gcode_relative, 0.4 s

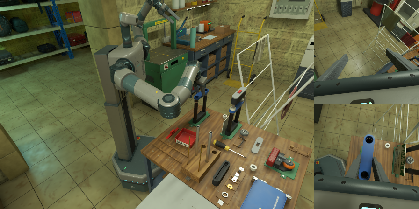R 564 -59 1056, 22 38 -90, 87 -49 0, 37. L 301 529 1427, 74 14 -66, 46 -82 34, 128. Base. Camera 566 -1174 1709, -23 80 -56, 97 23 -7

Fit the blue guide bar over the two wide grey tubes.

T1 G91 G1 X-1.1 Y2.2 Z-1.1 A0.0 B0.0 C0.0 S26.8
